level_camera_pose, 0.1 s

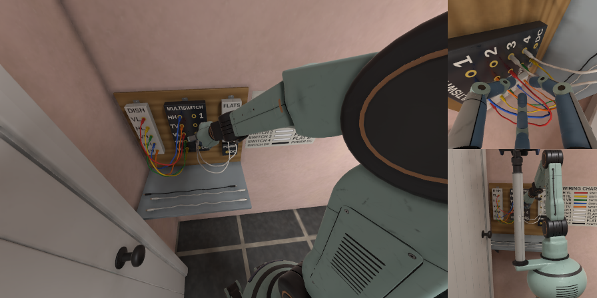R -108 397 485, -54 63 56, -22 54 -81, 27, tips 0 -21 147, 19 11 147, -19 11 147. Base. Head -25 43. Camera 1544, 0 69 73, 100 0 0
R473599371446563556478554419027t500500500i500500500m500500500 B500500500 E500500

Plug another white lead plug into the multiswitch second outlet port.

R472600358441563550492558419027
